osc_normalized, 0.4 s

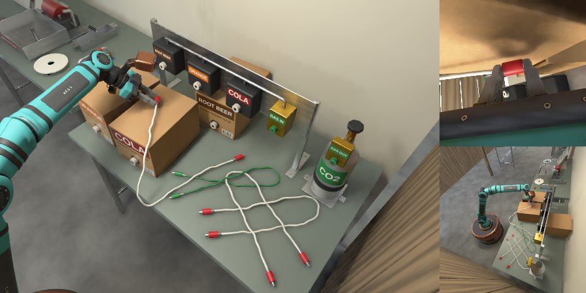R 887 301 985, 53 -52 -67, 70 72 -1, 31. Base. Camera 434 -511 1800, 45 44 -78, 71 -70 1

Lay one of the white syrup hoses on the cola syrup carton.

[0.014, 0.014, -0.043, 0.010, -0.010, -0.007, 0.24, 0.000, 0.000, 0.000]
